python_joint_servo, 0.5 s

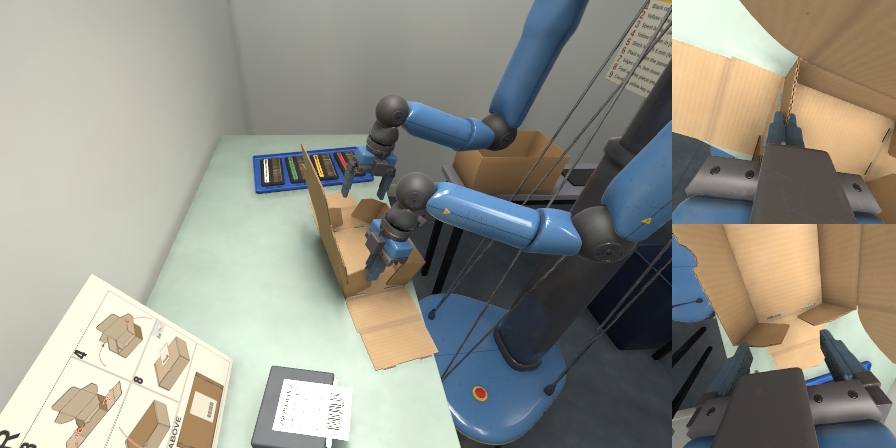R joints -9 1 111 0 -99 -89, 478 -151 120, 23 3 -97, 96 13 23, 94. L joints -23 3 96 -9 -84 43, 495 78 60, 30 5 -95, 34 -94 6, 5. Torso joints 741. Base. Camera 639 563 635, -9 -75 -65, -99 11 2
right.servo_j([-0.165, 0.020, 1.931, -0.008, -1.721, -1.545])
right.gripper.move(0.094)
left.servo_j([-0.403, 0.060, 1.679, -0.164, -1.474, 0.750])
left.gripper.move(0.005)
torso.move(0.741)
base.move(0.000, 0.000, 0.000)

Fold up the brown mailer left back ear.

right.servo_j([-0.152, 0.114, 1.776, 0.009, -1.729, -1.599])
left.servo_j([-0.399, 0.063, 1.662, -0.158, -1.463, 0.751])
left.gripper.move(0.000)
